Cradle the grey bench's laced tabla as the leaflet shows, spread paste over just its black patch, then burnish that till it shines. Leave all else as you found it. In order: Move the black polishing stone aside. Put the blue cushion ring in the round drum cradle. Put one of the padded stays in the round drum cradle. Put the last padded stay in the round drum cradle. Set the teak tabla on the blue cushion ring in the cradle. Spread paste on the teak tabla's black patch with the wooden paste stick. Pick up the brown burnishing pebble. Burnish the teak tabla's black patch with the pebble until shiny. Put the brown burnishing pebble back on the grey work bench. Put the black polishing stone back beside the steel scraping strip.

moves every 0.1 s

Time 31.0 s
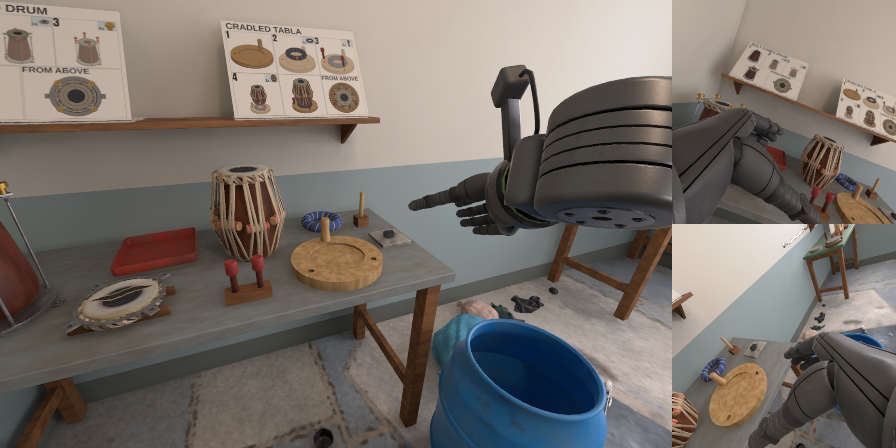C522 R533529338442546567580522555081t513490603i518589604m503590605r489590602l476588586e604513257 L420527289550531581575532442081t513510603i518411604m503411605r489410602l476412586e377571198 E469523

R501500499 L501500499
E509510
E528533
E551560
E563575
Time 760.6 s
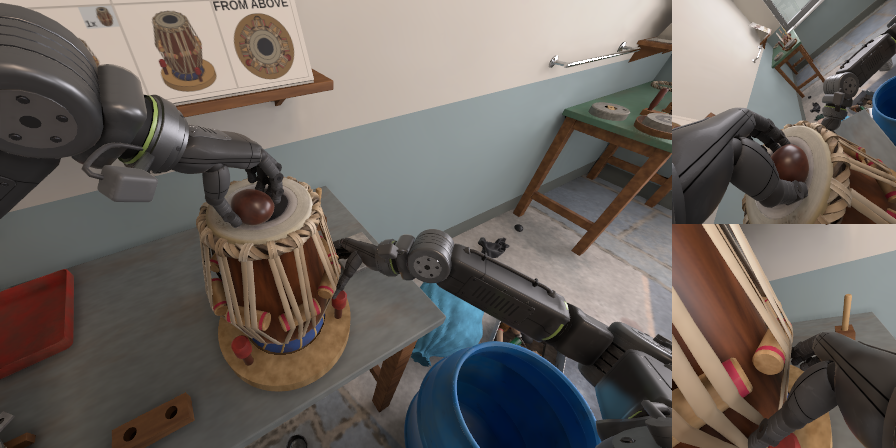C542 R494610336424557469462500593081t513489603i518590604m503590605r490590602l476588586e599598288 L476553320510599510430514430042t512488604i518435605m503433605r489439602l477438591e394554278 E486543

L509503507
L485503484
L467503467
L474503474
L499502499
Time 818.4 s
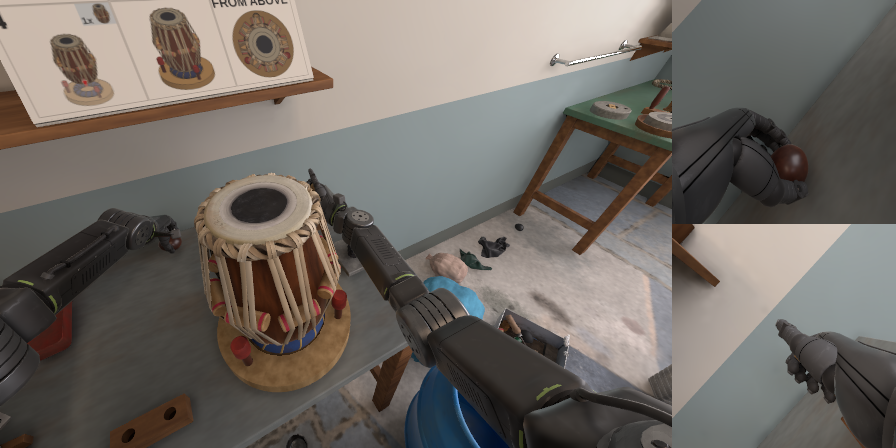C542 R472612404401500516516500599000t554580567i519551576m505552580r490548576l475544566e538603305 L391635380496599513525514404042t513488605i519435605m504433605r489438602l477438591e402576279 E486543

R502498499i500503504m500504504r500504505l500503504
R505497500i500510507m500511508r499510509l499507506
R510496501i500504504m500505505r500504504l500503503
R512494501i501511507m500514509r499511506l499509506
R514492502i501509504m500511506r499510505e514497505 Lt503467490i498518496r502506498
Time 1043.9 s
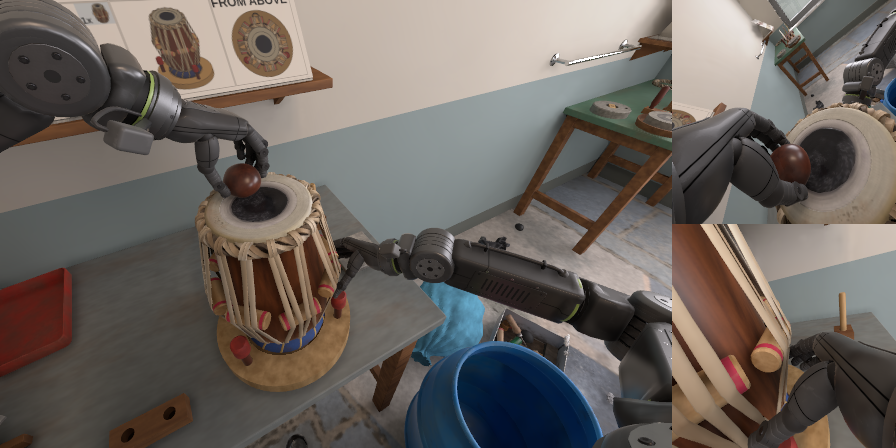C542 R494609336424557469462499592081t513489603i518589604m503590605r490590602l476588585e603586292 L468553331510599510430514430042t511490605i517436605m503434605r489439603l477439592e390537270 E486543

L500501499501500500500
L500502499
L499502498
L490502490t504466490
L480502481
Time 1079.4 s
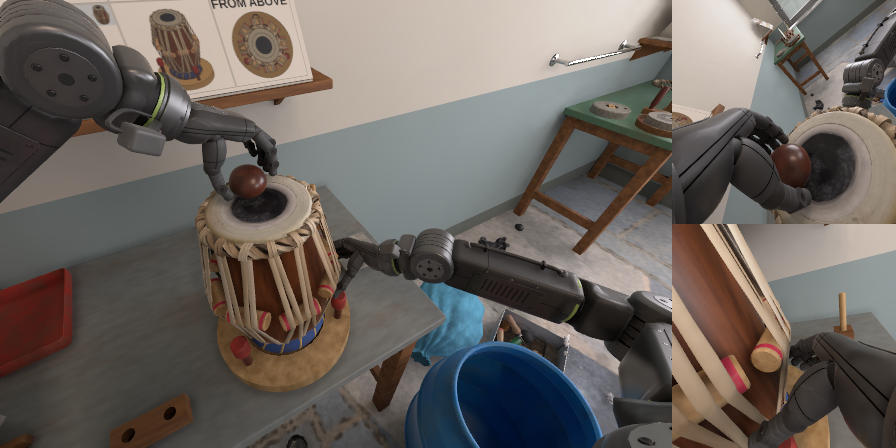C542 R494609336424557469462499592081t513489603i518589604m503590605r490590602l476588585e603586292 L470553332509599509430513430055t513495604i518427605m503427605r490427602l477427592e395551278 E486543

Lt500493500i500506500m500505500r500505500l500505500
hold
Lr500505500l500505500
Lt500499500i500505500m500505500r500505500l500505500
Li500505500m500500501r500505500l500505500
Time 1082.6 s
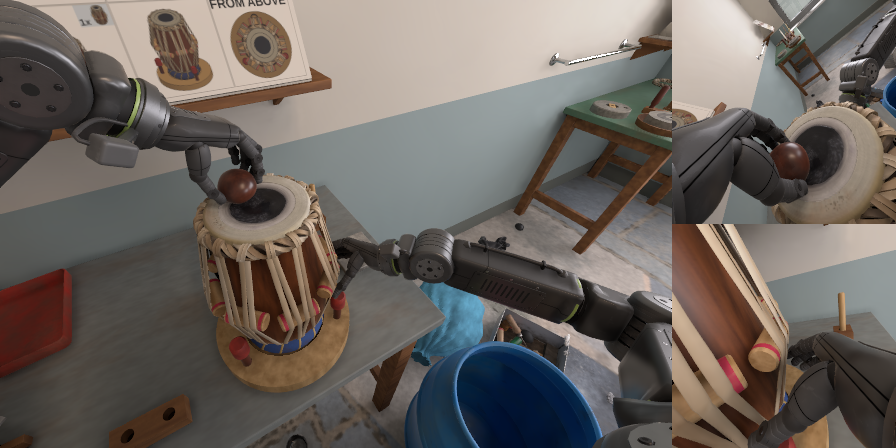C542 R494609336424557469462499592081t513489603i518589604m503590605r490590602l476588585e602586292 L465553327510599511430515430042t513487604i518433605m503431605r489437602l477437592e391552274 E486543

L497502495
L522502521
L540502538
L530503528
L506503503
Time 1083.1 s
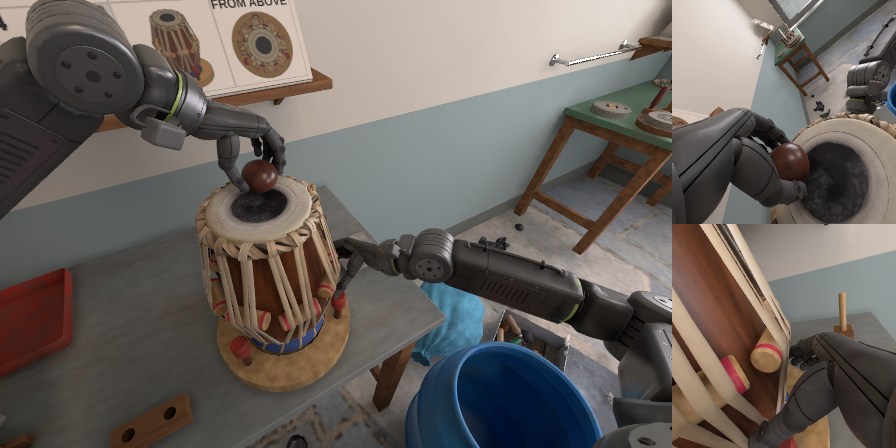C542 R494609336424557469462500593081t513489603i518589604m503590605r490590602l476588585e602586292 L473553335510599509430514430042t512488604i518434605m503432605r489437602l477437592e397551280 E486543

L477502477
L460502461
L470502470t504467490
L494502493
L521502520
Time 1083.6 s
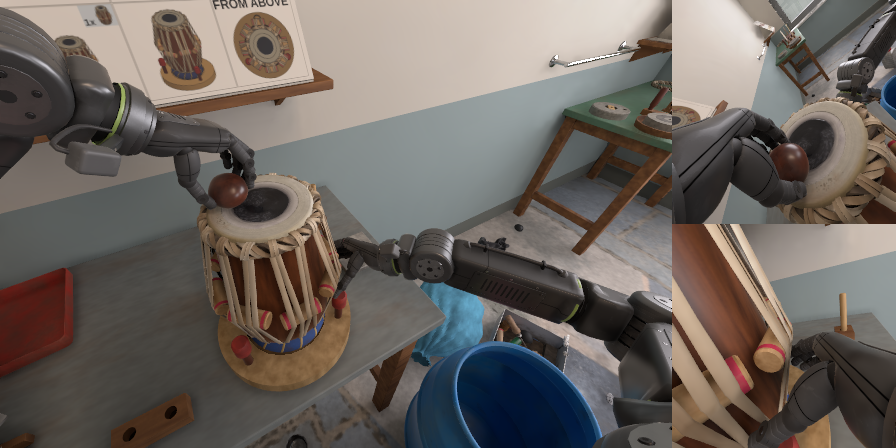C542 R494609336424557469462499593081t513489603i518589604m503590605r490590602l476588585e603586293 L465553327511599511430515430042t512488604i518434605m503432605r489437602l477437592e390553273 E486543

L538502537
L530503528
L508503505
L481502479
L463502463
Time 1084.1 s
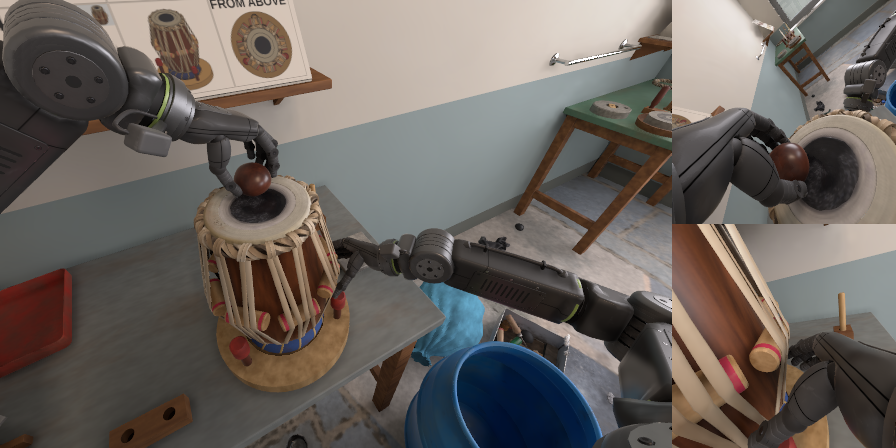C542 R494609336424557469462499592081t513489603i518589604m503590605r490590602l476588585e602586292 L469553331510599510430514430042t512487604i518434605m503432605r489437602l477437592e395552278 E486543

L470502470
L491502490
L518502516
L536503534
L531503529
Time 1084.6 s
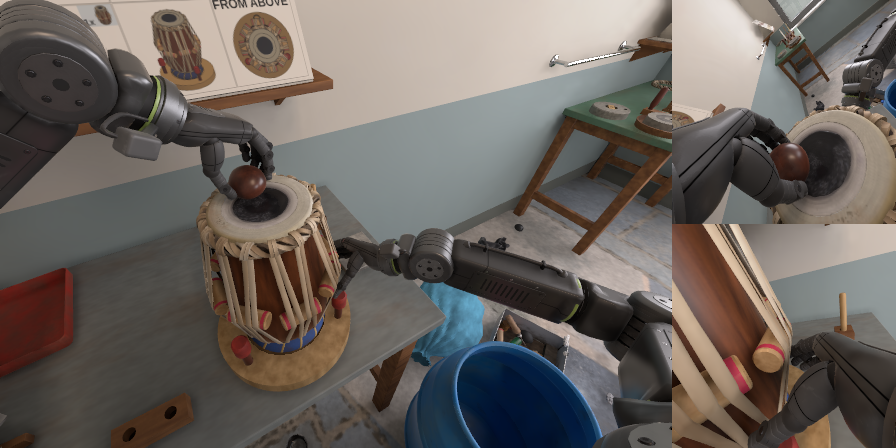C542 R494609336424557469462499593081t513489603i518589604m503590605r490590602l476588585e603586293 L471553333510599510430514430042t513487604i518434605m503432605r489437602l477437592e394553278 E486543

L511502509
L484503483
L465503465
L469502469
L486502487
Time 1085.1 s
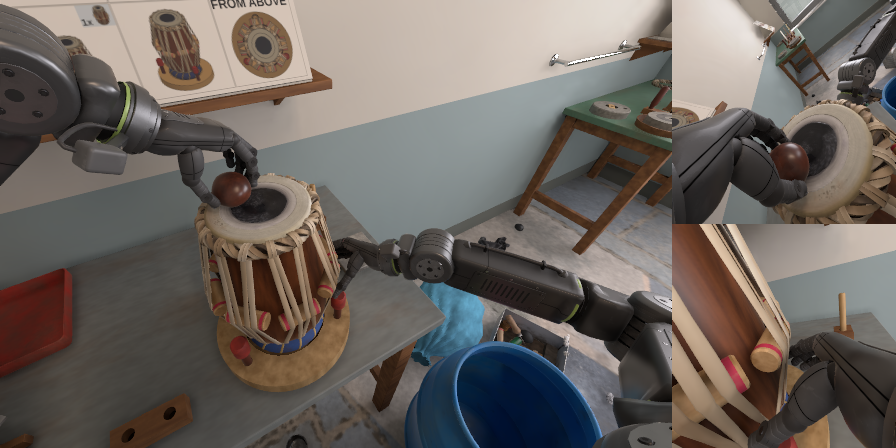C542 R494609336424557469462499592081t513489603i518589604m503590605r490590602l476588585e603586293 L465553326511599511430515430042t513487604i518434605m503431605r489437602l477437592e390554274 E486543

L512503512
L532503531
L529503527
L511502509
L496502494
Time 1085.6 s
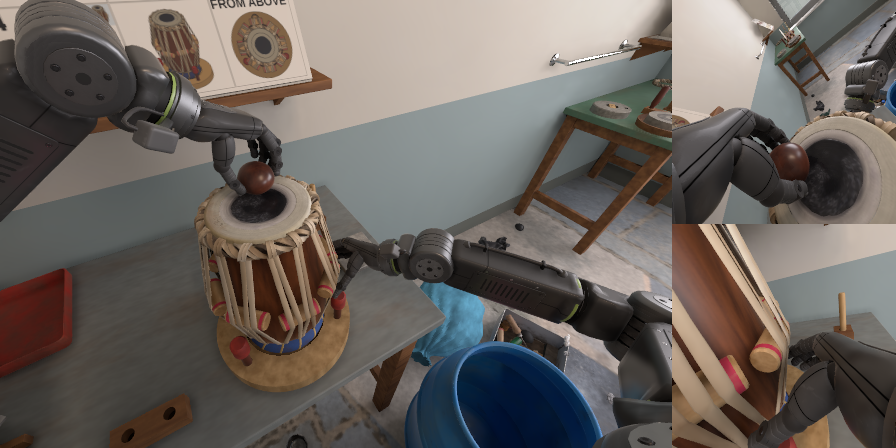C542 R494609336424557469462499592081t513489603i518589604m503590605r490590602l476588585e602586292 L471553333510599510430514430042t513487604i518434605m503432605r489437602l477437592e397553280 E486543

hold
hold
hold
hold
hold
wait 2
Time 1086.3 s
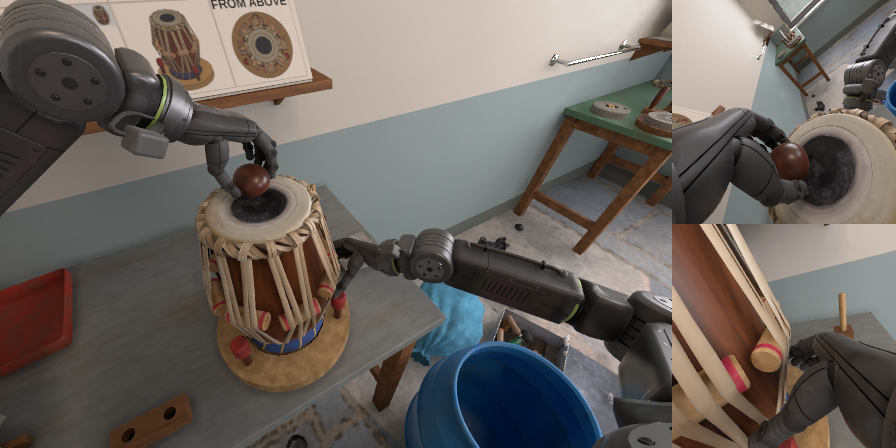C542 R494609336424557469462499592081t513489603i518589604m503590605r490590602l476588585e603586293 L470553332510599510430514430042t513487604i518434605m503432605r489437602l477437592e395553279 E486543

hold
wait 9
L489502489
L473502473
L473503473
L489502488
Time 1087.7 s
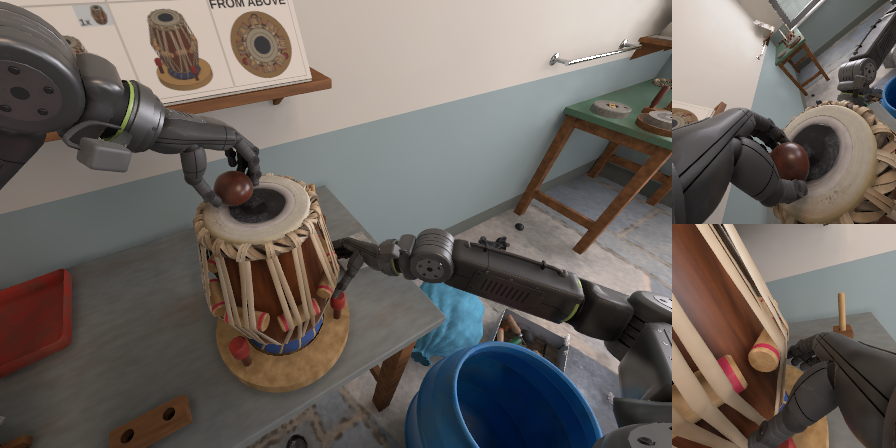C542 R494609336424557469462499592081t513489603i518589604m503590605r490590602l476588585e602586292 L464553326510599511430515430042t513487604i518434605m503431605r489437602l477437592e390554273 E486543

L514502513
L534502533
L533503530
L515503512
L489502487
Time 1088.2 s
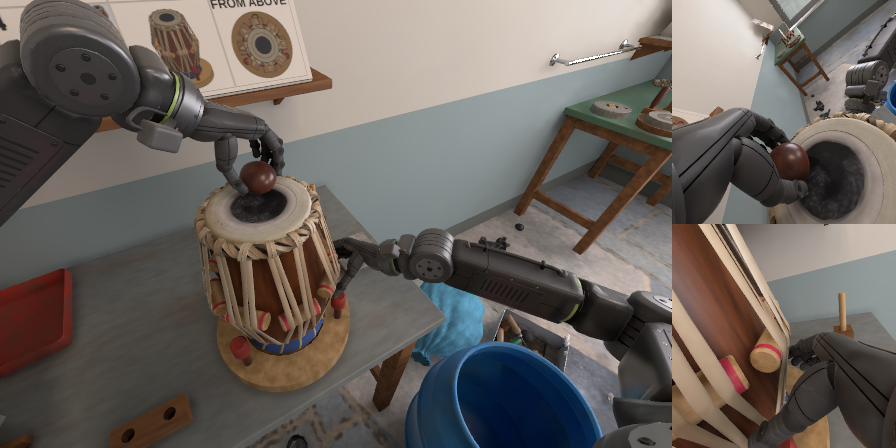C542 R494609336424557469462499593081t513489603i518589604m503590605r490590602l476588585e602586292 L472553334510599510430514430042t513487604i518434605m503432605r489437602l477437592e397553280 E486543

L468502468
L468503468
L482503482
L507503506
L529503528
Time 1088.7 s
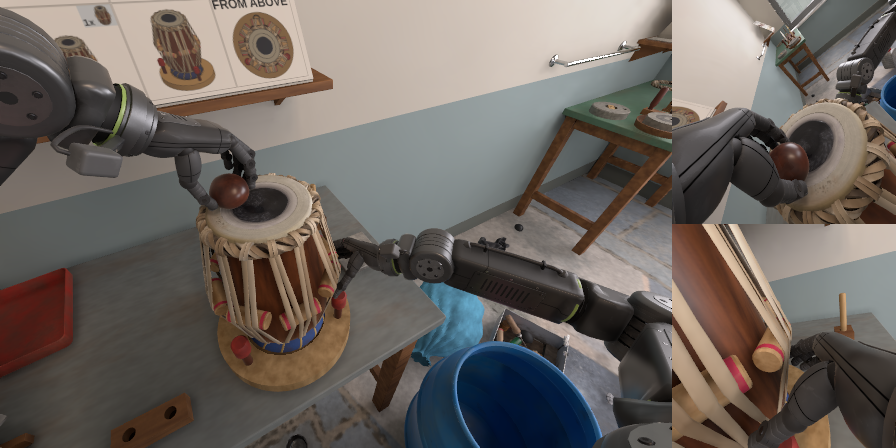C542 R494609336424557469462499592081t513489603i518589604m503590605r490590602l476588585e603586293 L465553326511599511430515430042t513487604i518434605m503432605r489437602l477437592e391555274 E486543

L532502531
L521503519
L497502495
L473503473t503467490i498520495m500511498r502504500
L468503468500500500500
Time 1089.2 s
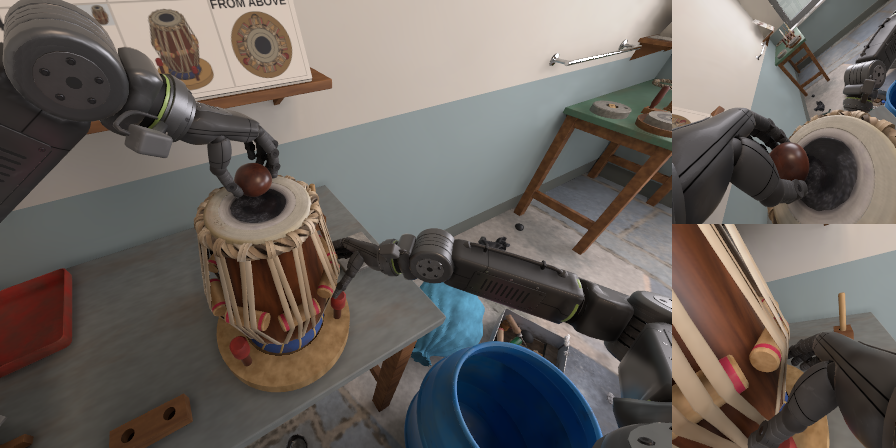C542 R494609336424557469462499592081t513489603i518589604m503590605r490590602l476588585e602586292 L469553331510599510430514430042t513487604i518434605m503431605r489437602l477437592e394554278 E486543

L475503475
L498502498
L523503522
L532503531
L529503526
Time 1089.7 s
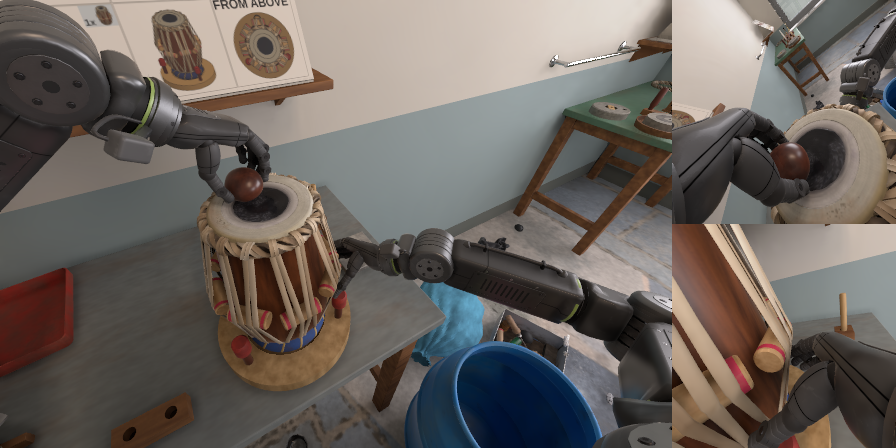C542 R494609336424557469462499593081t513489603i518589604m503590605r490590602l476588585e603586293 L469553330510599510430514430042t515487604i517434605m503432605r490437602l477437592e396554279 E486543

L506503504
L481503480
L468503468t499467490
L468503468
L489502489
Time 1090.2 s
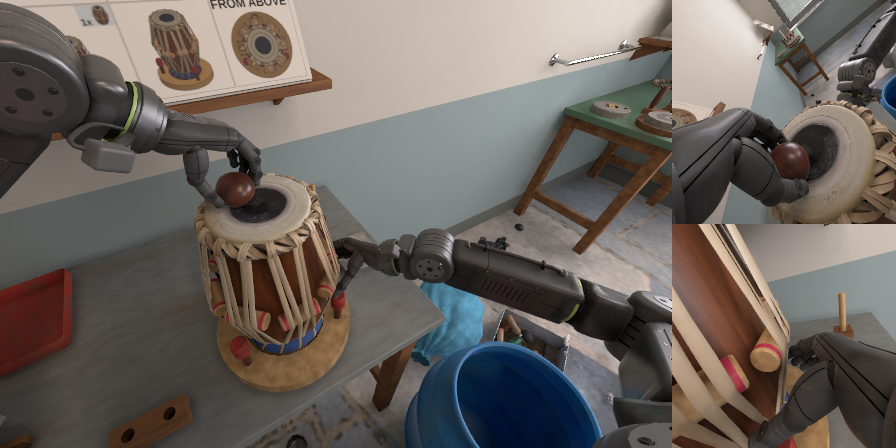C542 R494609336424557469462499592081t513489603i518589604m503590605r490590602l476588585e603586292 L466553327510599510430514430042t514487604i517434605m503432605r490437602l477437592e391556274 E486543

L516502515
L533503531
L536503534
L516503514
L487503486
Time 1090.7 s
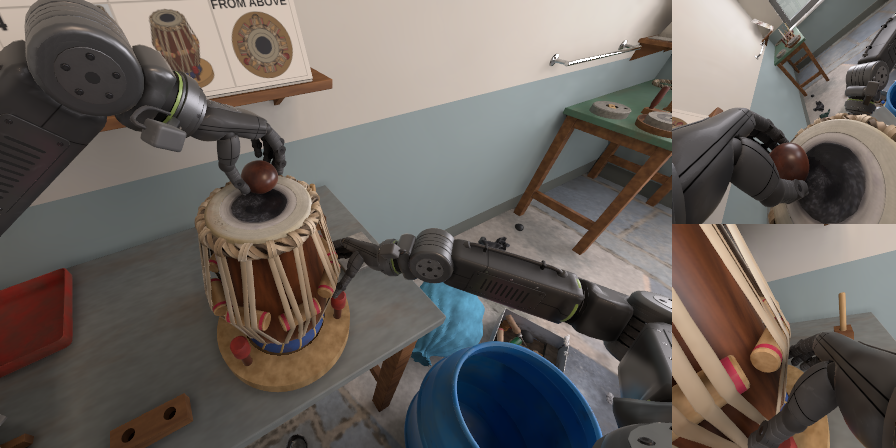C542 R494609336424557469462499593081t513489603i518589604m503590605r490590602l476588585e603586293 L473553334510599509430514430042t513487604i517434605m503432605r490437602l477437592e399554282 E486543

L467503466
L460503460
L479502479
L509503509
L533503532
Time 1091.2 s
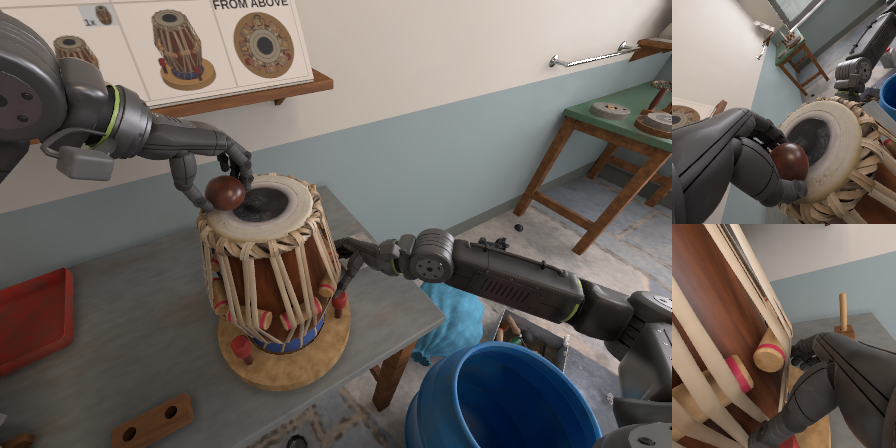C542 R494609336424557469462499593081t513489603i518589604m503590605r490590602l476588585e603586293 L465553326510599511430515430042t513487604i517434605m503432605r490437602l477437592e391556274 E486543

L545503542
L527503525
L496503494
L467503467
L453503453
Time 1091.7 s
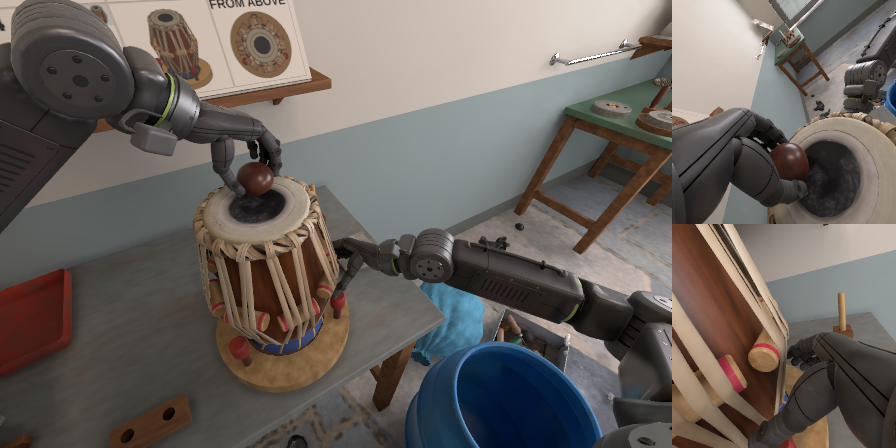C542 R494609336424557469462499592081t513489603i518589604m503590605r490590602l476588585e602586292 L470553331510599510430514430042t512487604i517434605m503431605r490436602l477437592e395555279 E486543

L468502468
L500502499
L530503528
L546503544
L534503531
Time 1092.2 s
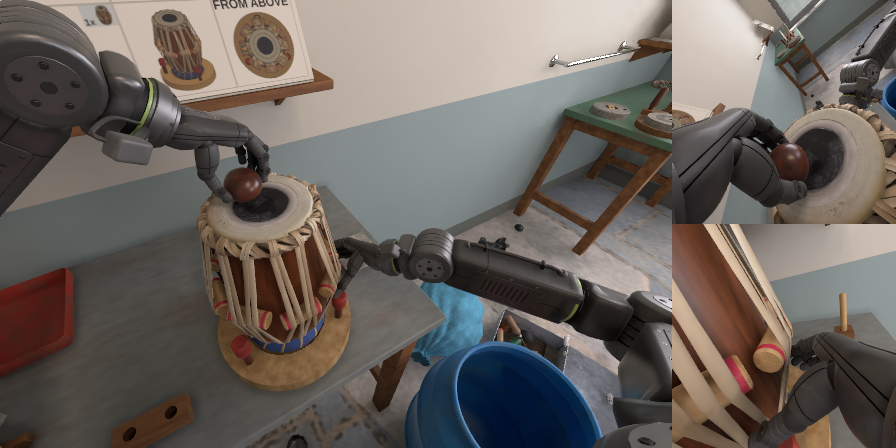C542 R494609336424557469462499593081t513489603i518589604m503590605r490590602l476588585e603586293 L468553330510599510430514430042t512488604i517434605m503432605r490436602l477437592e397555280 E486543

L506503504
L487503486
L485503485
hold
hold
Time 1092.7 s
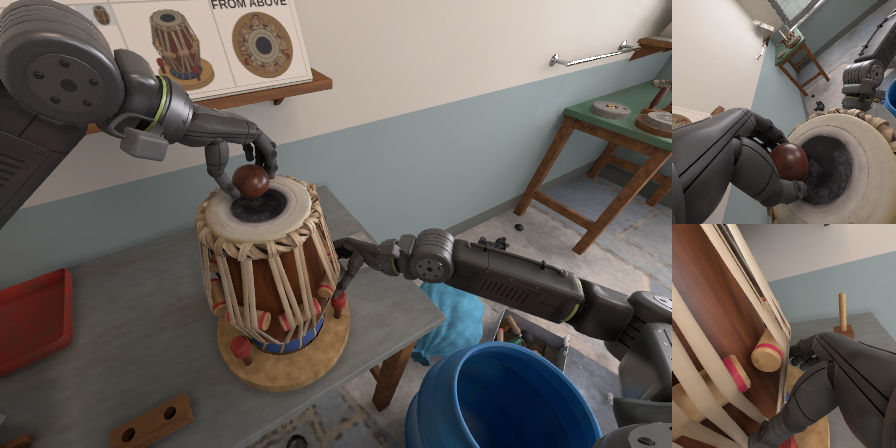C542 R494609336424557469462499592081t513489603i518589604m503590605r490590602l476588585e603586293 L470553331510599510430515430042t512487604i517434605m503432605r490436602l477437592e396556280 E486543

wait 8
Li500519496r500505499
hold
hold
hold
hold
hold
L487503487
L472503471
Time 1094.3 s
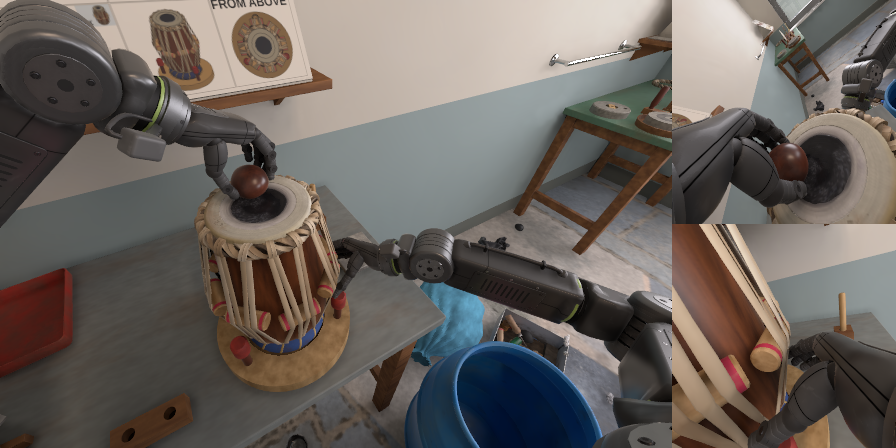C542 R494609336424557469462499592081t513489603i518589604m503590605r490590602l476588585e603586292 L470553330510599510430514430042t512487604i518434605m503431605r490436602l477437592e395556279 E486543

hold
L492503491
L518502517t504467490
L537503536
L533503531499500501500
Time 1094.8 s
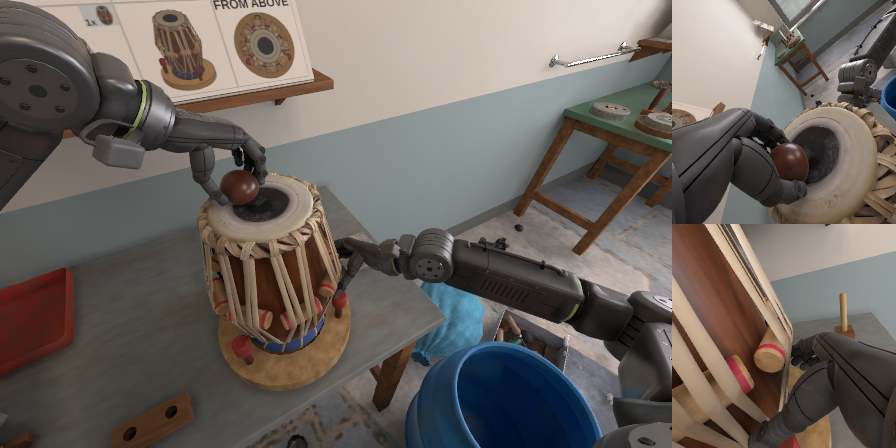C542 R494609336424557469462499593081t513489603i518589604m503590605r490590602l476588585e603586293 L468553328510599510430514430042t512487604i518434605m503432605r490436602l477437592e396556279 E486543

L515503512
L488502486
L468502467
L467503467
hold
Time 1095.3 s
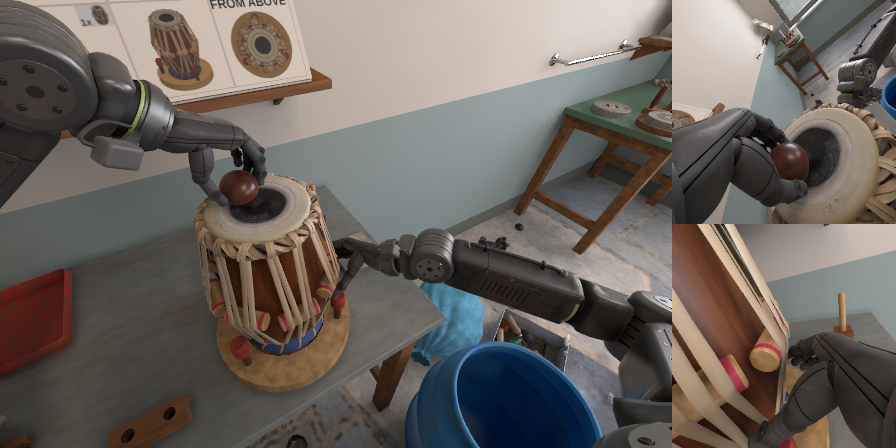C542 R494609336424557469462499592081t513489603i518589604m503590605r490590602l476588585e603586293 L466553326510599510430514430042t513487604i518434605m503432605r490436602l477437592e392556275 E486543

L504503504
L526503526
L533503532
L527503525
L504503502
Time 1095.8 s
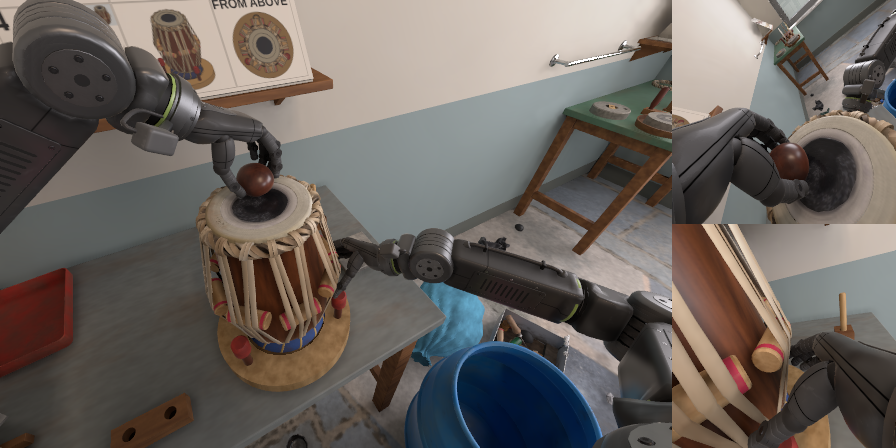C542 R494609336424557469462499593081t513489603i518589604m503590605r490590602l476588585e603586293 L473553333509599509430513430042t514487604i518434605m503432605r490437602l477437592e399554281 E486543

L478503478
L466503466t500467490m501510499
L467503466
L489503488
L516503516t501468490i499520496m501512498
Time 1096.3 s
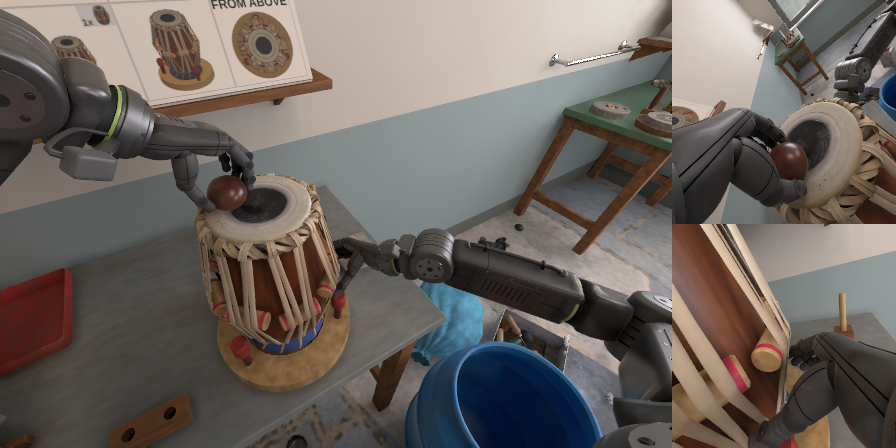C542 R494609336424557469462499592081t513489603i518589604m503590605r490590602l476588585e603586293 L464553324510599511430514430042t512487604i518433605m503431606r489436602l477437592e390556274 E486543

L534503534
L539503538
L519503516
L489502486
L464503463
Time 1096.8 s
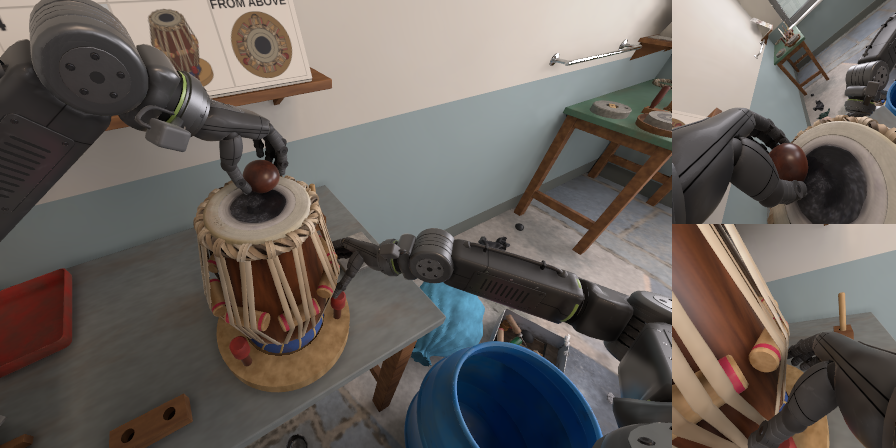C542 R494609336424557469462499593081t513489603i518589604m503590605r490590602l476588585e602586292 L474553334509599509430513430042t512487604i518434605m503431606r489436602l477437592e398555281 E486543

L454503454
L474502474
L506502506
L535503534
L548503546
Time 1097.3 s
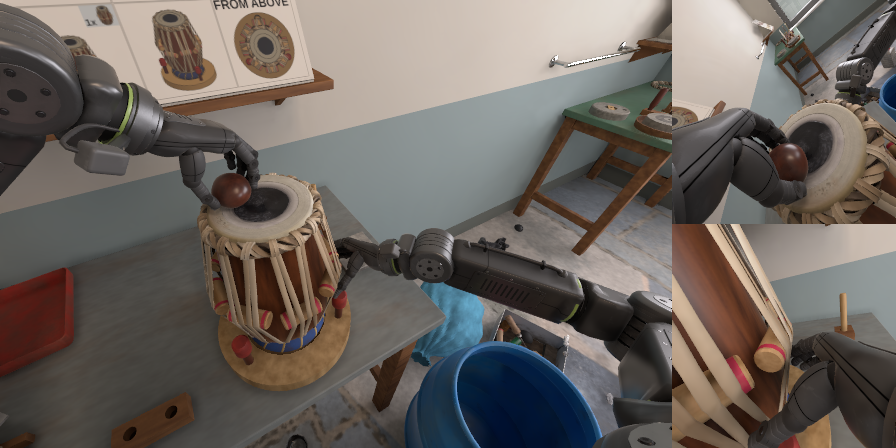C542 R494609336424557469462499593081t513489603i518589604m503590605r490590602l476588585e603586293 L467553328510599510430514430042t512487604i518434605m503432606r489436602l477437592e394556277 E486543

L531503528
L500503498
L471502470t504467490
L456502456
L468503468
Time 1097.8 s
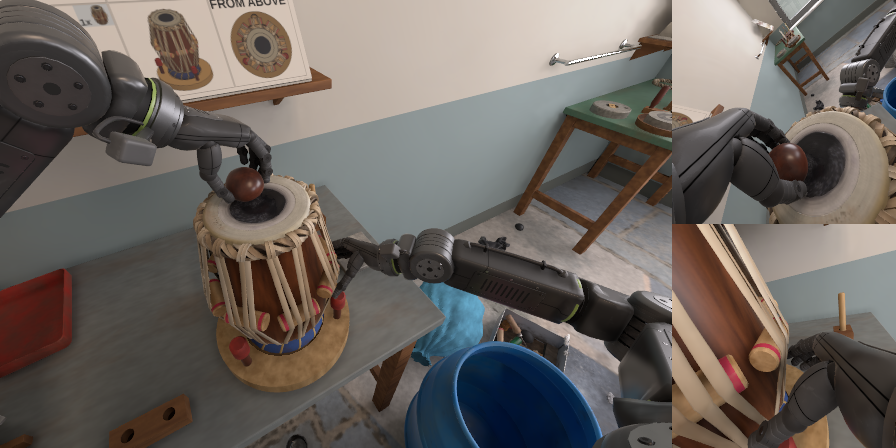C542 R494609336424557469462499592081t513489603i518589604m503590605r490590602l476588585e603586292 L467553327510599510430514430042t512487604i518434605m503431606r489436602l477437592e393556276 E486543

L493503493
L521502519
L538503536
L533503530
L514503512
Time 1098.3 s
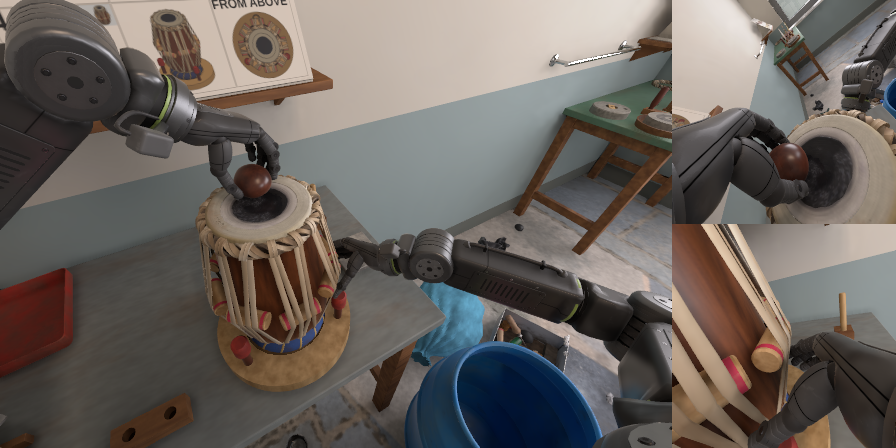C542 R494609336424557469462499593081t513489603i518589604m503590605r490590602l476588585e603586293 L472553333509599509430513430042t514488604i518434605m503432606r490437602l477437592e398554281 E486543

L488503487
L468502468
L467502467
hold
L503503503
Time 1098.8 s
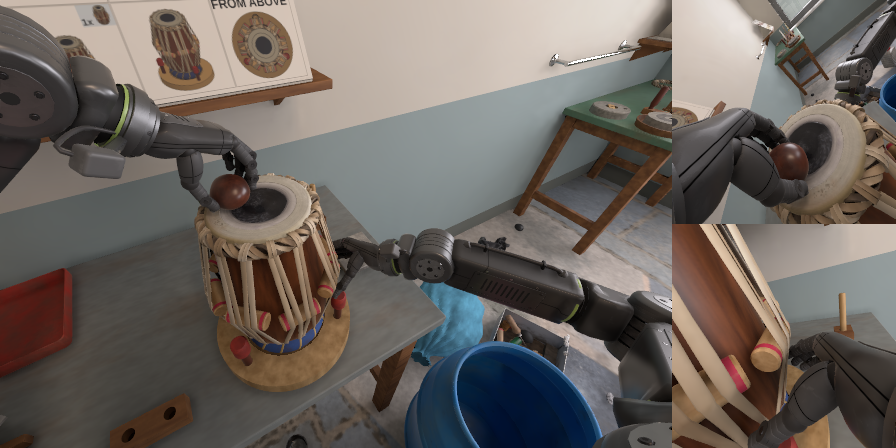C542 R494609336424557469462499592081t513489603i518589604m503590605r490590602l476588585e603586293 L465553325510599511430515430042t514487604i518434605m503432606r490437602l477437592e391556274 E486543

L526503525
L534503532
L529503526
L508503506t500467490
L487503486
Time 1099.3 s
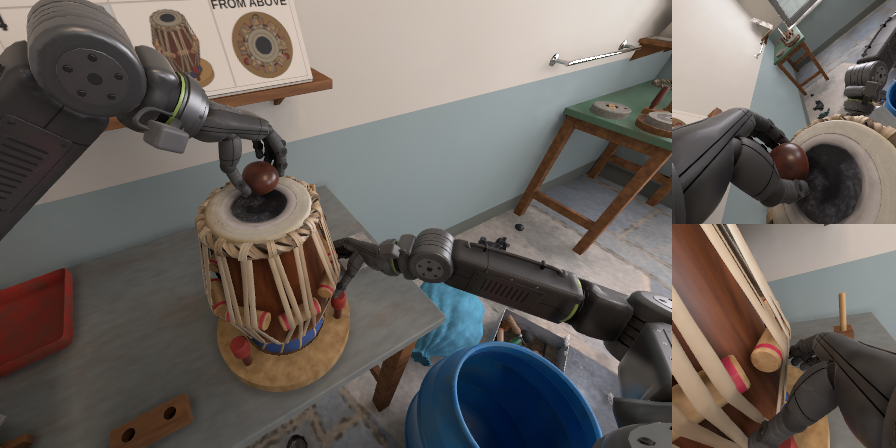C542 R494609336424557469462499592081t513489603i518589604m503590605r490590602l476588585e603586293 L473553333509599509430513430042t514488604i518434605m503432606r490437602l477437592e399554282 E486543

L480503480
L484503484
hold
hold
hold
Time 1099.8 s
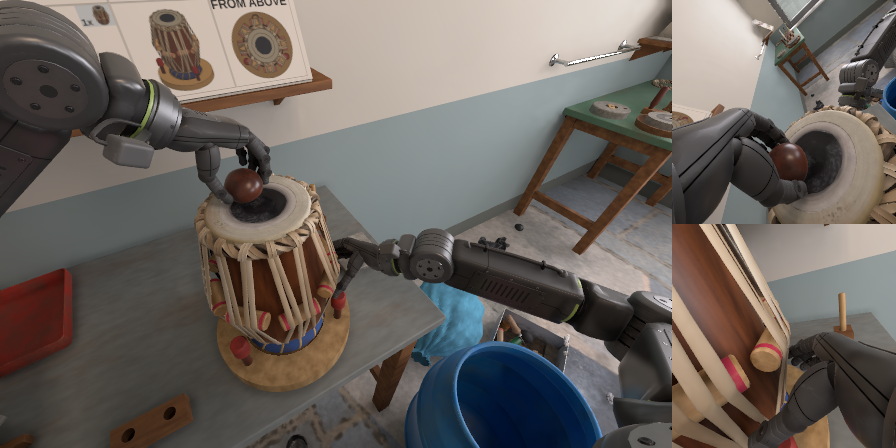C542 R494609336424557469462499592081t513489603i518589604m503590605r490590602l476588585e603586293 L469553329510599510430514430042t512487604i518434605m503431606r489436602l477437592e394556278 E486543

Le499498499
hold
hold
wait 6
L499501499
L499500499t502475494i499514497m500509498r501504500e497494498
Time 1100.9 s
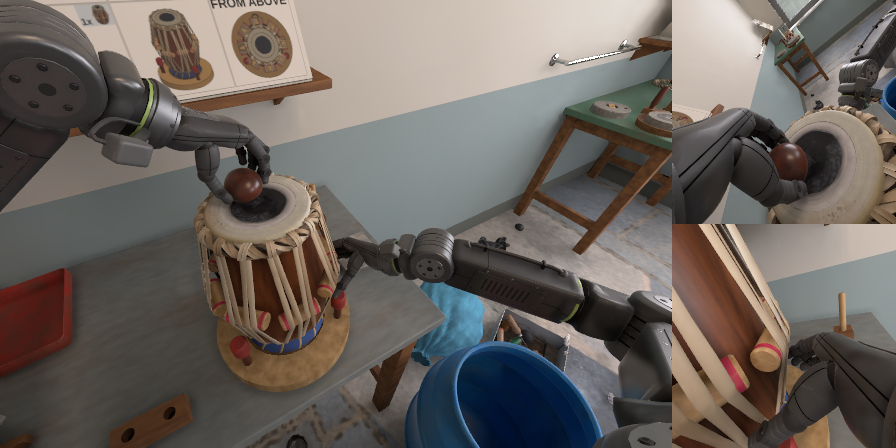C542 R494609336424557469462499592081t513489603i518589604m503590605r490590602l476588585e603586293 L469553329510599510430514430042t512487604i518434605m503431606r489436602l477437592e394555277 E486543

Lt500491499i500505500m500503500r500501500
L498500498t500501500i500499500m500499500r500499500l500499500
Li500499500m500499500r500499500l500498500
Lt500502500i500499500m500498500r500498500l500497500
Lt500502500i500498500m500498500r500497500l500497500
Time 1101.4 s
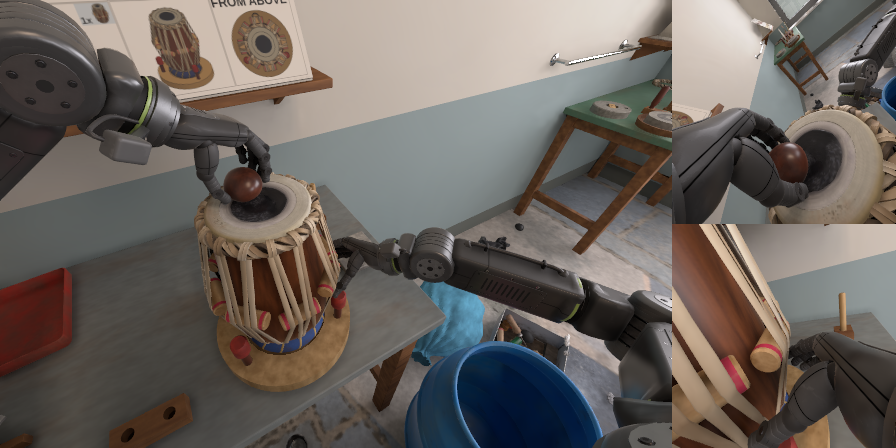C542 R494609336424557469462499592081t513489603i518589604m503590605r490590602l476588585e603586292 L469553329510599510430514430047t513490604i518431605m503429606r489434602l477435592e393553276 E486543

Lt500507500i500495500m500495500r500493500l500493500
Li500493500m500494500r500492500l500491500
Lt500504500i500495500m500496499r500495500
Li500499500m500500499
Lm500503500l500499500
Lt500499500m500503500
Li500501500
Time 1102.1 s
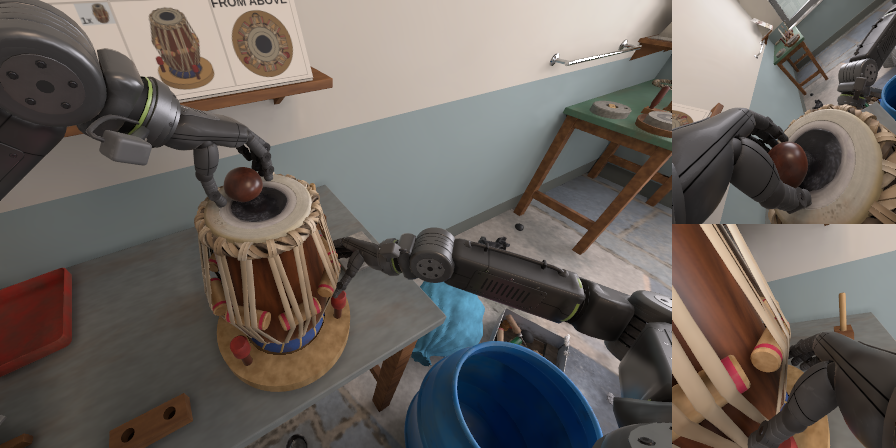C542 R494609336424557469462499592081t513489603i518589604m503590605r490590602l476588585e603586292 L468553328509599509430513430056t512495604i518426606m503426605r489427602l476425592e393553276 E486543

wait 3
L500499500
L501498501e499496499
L501498501e500495500
Le500497500
hold
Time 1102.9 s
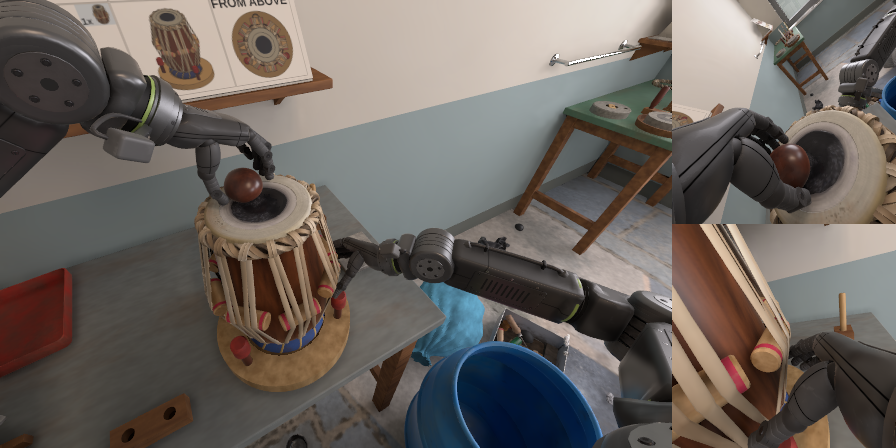C542 R494609336424557469462499592081t513489603i518589604m503590605r490590602l476588585e603586292 L469553329509599509430513430055t512495604i518427606m503427605r489427602l476425592e393552276 E486543

hold
Lt500495500i500504500m500505500r500505500l500504500
hold
Lt500495500i500504500m500505500l500504500
Lt500499500i500505500m500505500r500505500l500504500
Li500505500m500505500r500505500l500504500
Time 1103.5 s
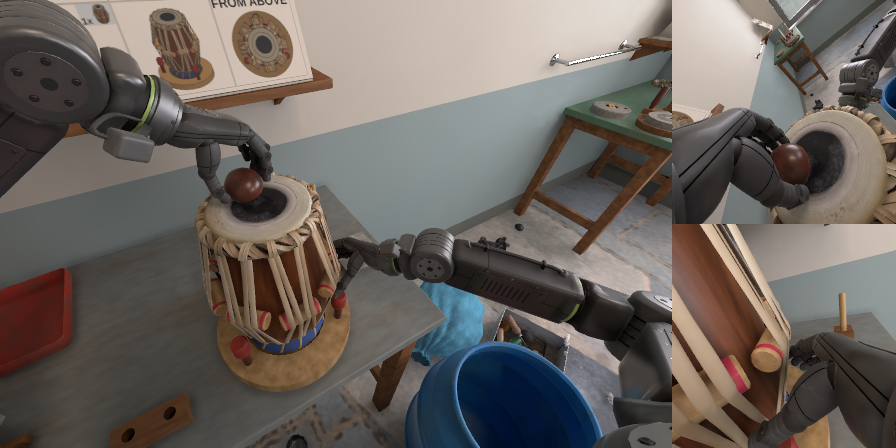C542 R494609336424557469462499592081t513489603i518589604m503590605r490590602l476588585e603586292 L469553329510599509430513430047t512491604i518432606m503432605r489433602l477431592e393552276 E486543

Li500505500m501500500r500505500l500504500
Li500505500m500499500r500506500l500504500
L499499499t500494500i500503500m500502500r500504500l500504500
Lt501480498i499509499m500507499
Lt502468493i499515497m500510498
